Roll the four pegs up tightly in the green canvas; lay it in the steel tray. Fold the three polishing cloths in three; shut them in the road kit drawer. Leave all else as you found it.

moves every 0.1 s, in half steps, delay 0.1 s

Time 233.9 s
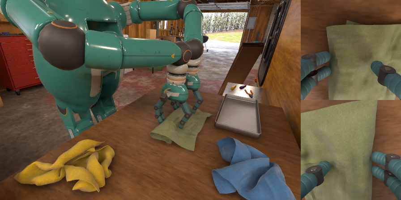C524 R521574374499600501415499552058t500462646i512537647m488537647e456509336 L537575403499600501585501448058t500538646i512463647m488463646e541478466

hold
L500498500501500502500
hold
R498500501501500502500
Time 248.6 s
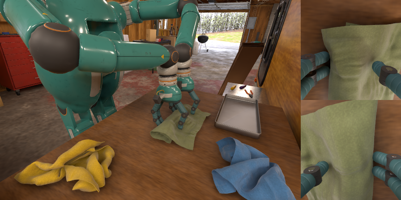C524 R519576375514599491416516552062t500459645i512538646m488539646e453510334 L536578404514599491584483448061t500540645i512461646m488461646e541475467

R495492503487500480500 L495494503487500480500e498486497
R495494503487500480500 L495494503487500480500
R495496503488500481500t500505500i500495500m500495500 L494496501488500481500t500495500i500505500m500505500
R495496503489500483500 L495496503489500483500
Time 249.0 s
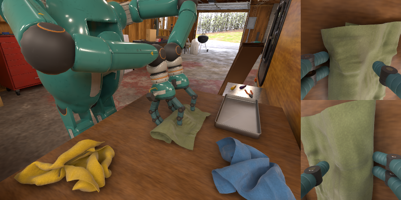C524 R519574375528594482420534549062t500460645i512538646m488539646e451511332 L536576404529594482580466450062t500540645i512461646m488461646e541473467

R493500504489500483500t500505500i500495500m500495500 L493500504489500483500t500495500i500505500m500505500
R493500504488500481500t500505500i500495500m500495500 L492500505488500481500t500495500i500505500m500505500
R493500504489500483500t500502500i500498500m500498500 L492502505489500483500t500496500i500505500m500504500
R493500504491500485500t500511498i500492499m500492499 L493502504491500485500t500495499m500504500
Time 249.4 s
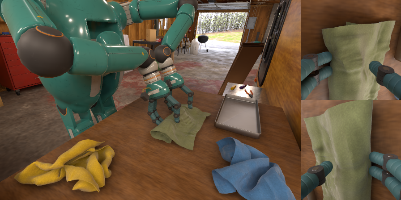C524 R518574376541587474425549545050t500466645i512533647m488533646e449512331 L535575405541587474574451454051t500534645i512466646m488466646e541476467

R495502503493500488500t500505500i500495500m500495500 L495502503493500488500t500499500i500501500m500501500e497510492
Rt500504500i500495500m500496500 Lt500496500i500505500m500505500
R500504500501500502500t500499501i500500501m500499501 L500502500501500502500t500496500
R500508500503500505500t500508498i500494499m500494499 L500506500503500505500t500496500i500505500m500505500
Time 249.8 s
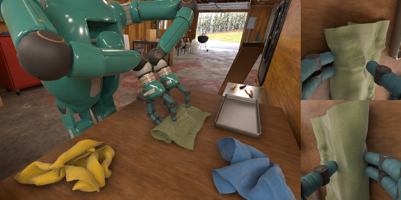C524 R517573376548582470430557543038t500473645i512528646m488528646e449514332 L534575405548582470570443457045t500531645i512469646m488469646e541478466

R500506500505500508500t500509498i500493499m500493499 L502506499505500508500t500501500i500499500m500499500
R502506499507500512500t500504499i500497499m500497499 L503506498507500512500
R505504497509500515500t500495501i500504500m500503500 L505504497509500515500
R507504496513500520500t500491502i500507501m500506501 L508504497514500519500
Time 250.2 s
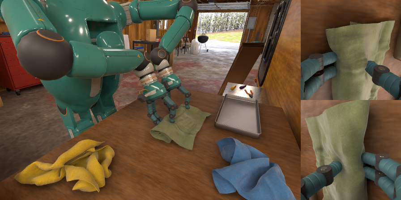C524 R517575376543586473427551545026t500479644i512522646m488523646e449513332 L534576405543586473573449455039t500529645i512472646m488472646e541477467

R508506495515500524500t500489502i500508501m500507501 L510504496516500523500t500506500i500495500m500495500
R510506494516500525500t500488501i500508501m500508501 L510504494516500525500
R510504494515500524500t500493500m500506500 L510504494515500524500i500495500m500495500e495488492
R510504494514500522500t500498500i500504500 L510506494513500520500i500496500m500496500e496494490
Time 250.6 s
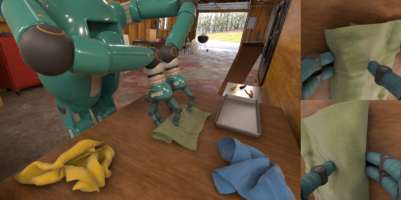C524 R518576375528594482420533549046t500467646i512530647m488530647e451511332 L535577405528594483580467450047t500533645i512469646m488469646e540474467

R508504495512500519500i500503500 L508506495512500519500i500496500
R508506495511500517500 L507506496512498519500i500498500
R507506496509500515500i500501500 L507506496511500517500i500499501m500499501
R505506497509500515500 L505508497509500515500
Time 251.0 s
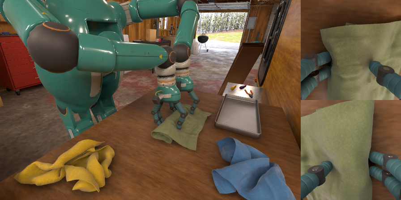C524 R520577375513599492416516552052t500465646i512534647m488534646e453510334 L537578404514599492584484449052t500535645i512465646m488466646e540474465

R503508498509500515500 L503508498508500514500m500501500
R503508498508500514500 L502510499508500514500i500501500m500501500
R503508498507500512500 L502510499507500512500
R502508499505500508500 L502510499505500508500i500501500
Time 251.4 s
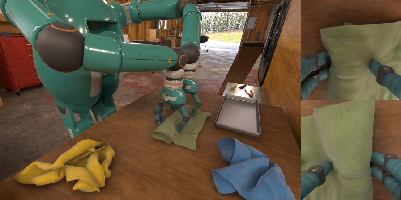C524 R520578374502600499415502552052t500465646i512534646m488534646e456511336 L537579403502600499585498448052t500535645i512466647m488466646e540478464

R500508500503500505500 L500508500503500505500
R498508501502500503500
Lt500501501
hold
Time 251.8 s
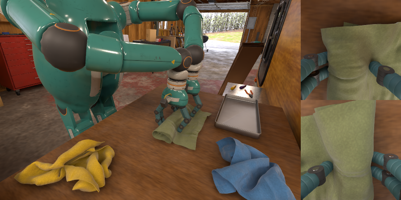C524 R521578374498600501415498552052t500465645i512534647m488534646e457511338 L538580403498600501585502448052t500535645i512466647m488466647e540480464

hold
Rt500506500i500493500m500494500 Lt500494501i500507500m500507500
Rt500512500i500488500m500488500 Lt500489501i500512500m500512500
Rt500503500i500498500m500498500 Lt500497500i500502500m500502500
Rt500515496i500490497m500489497 Lt500484496i500512497m500512497
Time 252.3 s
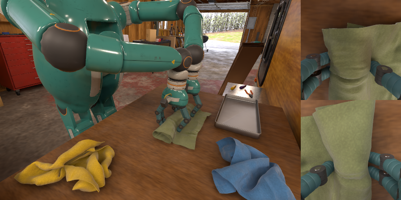C524 R521578374498600501415498552043t500469646i512528647m488529647e457511337 L538579403499600501585502448047t500533646i512469647m488469647e540479464

R497510499t500527491i500481494m500480494 Lt500472491i500521494m500521494
Rt500532488i500477492m500475492 Lt500467488i500525492m500526492
Ri500478493
R498508501
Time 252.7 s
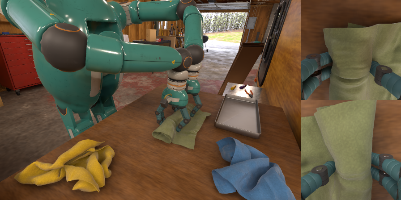C524 R521578374498600502415498552040t500471645i512527646m488529646e457511337 L538579403498600501585502448046t500532645i512470646m488469646e540480464

hold
Lm500525493
hold
hold
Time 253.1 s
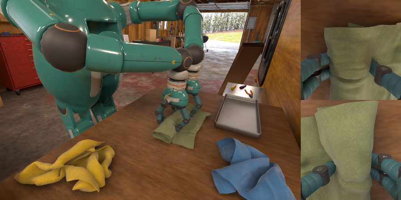C524 R521578374498600502415497552038t500472644i512525646m488529646e457511337 L538579403498600501585502447045t500532645i512470646m488469646e540480464

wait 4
R498506501 L498508501
R500504500 L498506501
R500502500 L498504501
R500500500 L499500503
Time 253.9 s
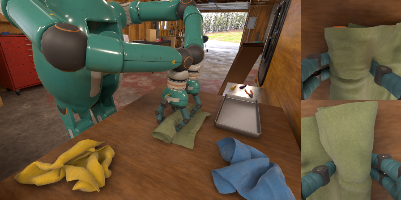C524 R521578374497600502415497552038t500472644i512525646m488529646e457511337 L537579403498600501585503447045t500532645i512470646m488469646e540480464

R500496500i500480493 L500496500
R500492500 L500492500
R499490503m500474492 L500490500
R499492503 L500492500
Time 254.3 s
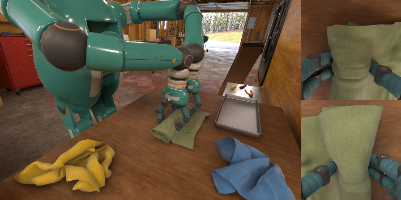C524 R521576374498600502415497552033t500475644i512522645m488527646e457510337 L537578403498600502585503447044t500531645i512470646m488470647e540479464

R498498501t500525490i500481494 Lt500473490i500521494m500522493
Rt500525490i500480493m500476492 Lt500482493i500515496m500518495
Lt500488496i500511498m500513497
Lt500491498i500508499m500510498
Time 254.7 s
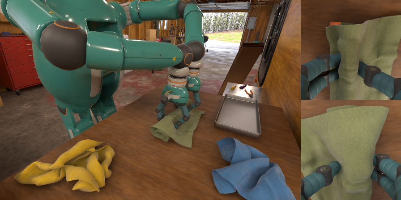C524 R521576374497600502415497552030t500477644i512523646m488526646e457509337 L537576403498600501585503448013t500513641i512484643m488483644e540478465

Lt500495500i500505500m500507499
Rt500524490i500481493m500477492 Lt500498500i500503500m500505499
Rt500523491i500482494m500478493 Lt500499501i500501501m500503500
Rt500522491 Lt500501501m500502500
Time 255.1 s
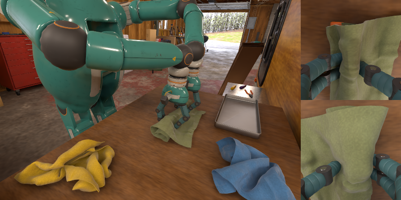C524 R521576374497600502415497552030t500477644i512523646m488526646e457509337 L537576403498600501585503448013t500514643i512485645m488483645e540478465

Ri500483494m500479493 Lt500502502i500499501m500501501
Rt500512496i500489497m500483495 Lt500501501
Rt500508498i500493498m500487496 Lt500501501
Rt500503500i500497500m500490498 Lt500502501
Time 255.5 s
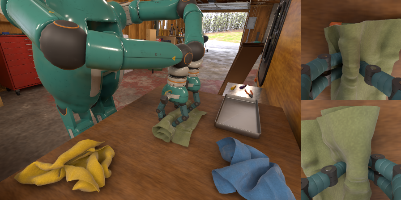C524 R520575374497600502415497552016t500486642i512516644m488521646e457509337 L537576403498600501585503448015t500515644i512484646m488484646e540478465

Rt500501501i500498500m500492498
Rt500499501i500500501m500494499 Lm500499500
Rt500498501m500495499 Li500499501m500499501
Rt500498501
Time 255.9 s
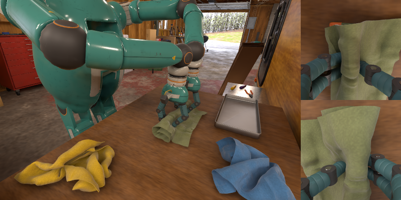C524 R520575374498600502415497552017t500485643i512517646m488521647e457509337 L537576403498600501585503448015t500515644i512484646m488483646e540478465

Ri500501500m500496499 Lt500503502
Rt500497502
R502500499500500500500 L502500499
Lt500502501
Lm500501500
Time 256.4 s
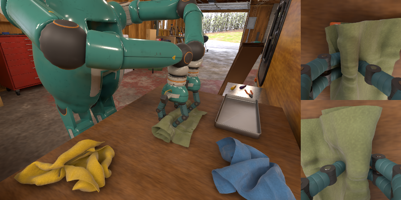C524 R520575374498600502415497552018t500483644i512518646m488519646e457509337 L537576403498600502585503448017t500517645i512483647m488483647e540478464

Li500501500
hold
R500500500 L500500500
hold
hold
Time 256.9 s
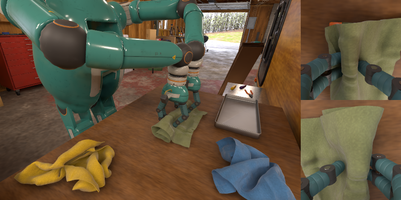C524 R520575374498600502415497552018t500483645i512518646m488518646e457509337 L537576403498600502585503448017t500517645i512484647m488483646e540478464

hold
hold
R500504500t500496500i500503500m500502500 L501506502t500503500i500496500m500497500
R500508500t500489501i500510501m500509501 L499510503t500511500i500489500m500489500
Rt500484501i500515501m500515501 L499508503t500516500i500484500m500484500
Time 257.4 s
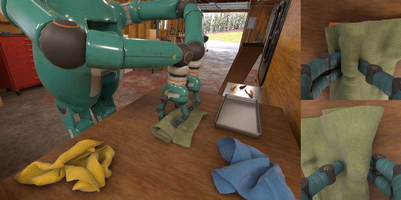C524 R521575374498600502415497552022t500480645i512519646m488519646e457509337 L538576403498600502585503448020t500519645i512482646m488482646e540478465

R500506500t500486500i500513500m500513500 Lt500515500i500484500m500484500
Rt500489500i500508500m500509500 Lt500509500i500486500m500486500
Rt500496500m500504500 Lt500503500i500489500m500490500
R500500500m500501500 Li500495500m500497500
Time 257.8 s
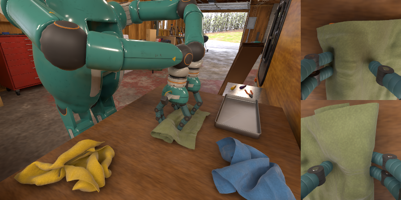C524 R521576374498600502415497552051t500465645i512533647m488533647e457509337 L537577403498600502585503448050t500534645i512467646m488467646e540478465

Rt500501500 Li500501500m500501500
Lt500497500
Lt500492499i500507500m500506500
R500500500 Lt500501500i500502500m500502500
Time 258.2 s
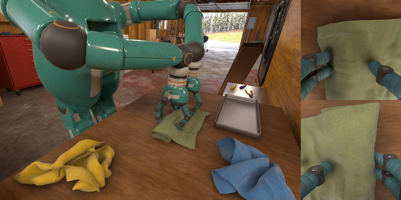C524 R521576374498600502415497552053t500464645i512534647m488534647e457509337 L537577403498600502585503448053t500534645i512464646m488464646e540478465

L500500500
hold
R500500500
R500498500 L500498500
R500496500t500497500i500504500m500503500 L500496500t500504500i500496500m500496500
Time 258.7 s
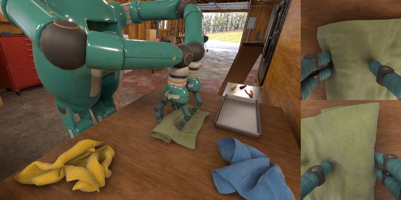C524 R521575374498600502415497552052t500464645i512534647m488534647e457509337 L537577403498600502585503448052t500535645i512466646m488466646e540478465

R499482498m500504500 L501482502
R498464497t500497500 L501464502
R497452495i500502500 L502452503
R497452495t500497500i500503500m500503500 L503454508t500503500i500497500m500497500
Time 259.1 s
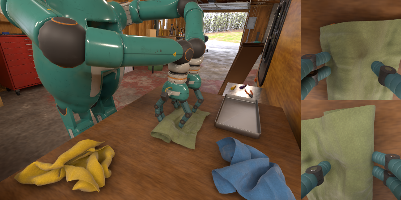C524 R520571374498600502415497552058t500462645i512537647m488537647e457507336 L538572403498600502585503448058t500538645i512463646m488463646e540475466

R494468490504500500500 L507466512497500502500
R489484483508500495500 L510484520492500505500
R482494476515500491500 L516494530485500509500
R477494467521500485500 L520496537478498514500
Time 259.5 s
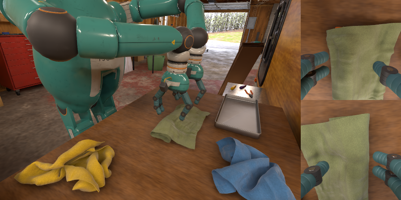C524 R519564372499600505415497552063t500459645i512539647m488539647e454504332 L539565406496600498585503448063t500541645i512461646m488461646e542471472

R475496464526500481500 L524498542473498517500
R473498460528502480500 L525500544470500516500
R474500462528502480500 L525500544470500516500
R475500464528500480500t500499500i500502500m500501500 L523500540470498516500t500501500i500499500m500499500
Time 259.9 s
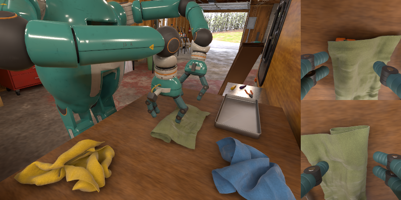C524 R514563364512597523415499552063t500459645i512539647m488540647e437507322 L544564414485597479585502448063t500541645i512460646m488460646e545474492

R476504465526500481500 L522506536470498516500
R479510466527500483500t500499500i500501500 L521510534473500517500
R479518466528500485500m500501500 L521516534473500517500
R479522466529500482500 L519522531471500518500
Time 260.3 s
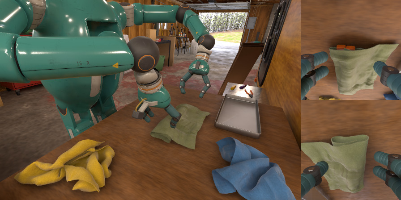C524 R509563357526587542414500552065t500459645i512541647m488540647e421512317 L548565422474587459586501448065t500542645i512460646m488460646e543482510

R480524468527500483500 L518526529473500517500
R482524471525500484500 L517526527475500516500
R486522478520500487500 L513522520479500511500
R489518483515502491500 L509518515484500508500
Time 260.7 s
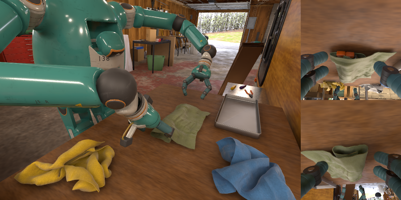C524 R505568350536573558414500552065t500458645i512541647m488541647e409519317 L552570428464573442586502448065t500542645i512460646m488460646e540493519

R495510492 L506508506492500505500
R498504497502500499500 L501504502
hold
hold
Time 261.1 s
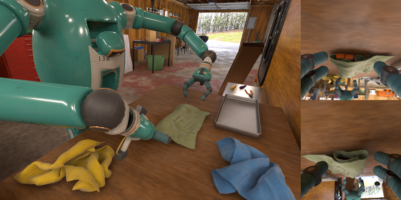C524 R504570348539567563415501552065t500458645i512541647m488541647e406522319 L553572429461567437586501448065t500542645i512460646m488460646e539498521

R504492507495500503500t500503500i500497500m500497500e509484492 L496492493507500496500t500496500i500504500m500503500
R510482513488500507500t500505500i500495500m500495500 L495480484512502493500t500495500i500505500m500505500
R518474517481500512500t500505500i500495500 L494472475519502488500t500495500
R522474520478500514500t500501500i500499500m500499500 L491472470522500486500i500502500m500502500e514444465
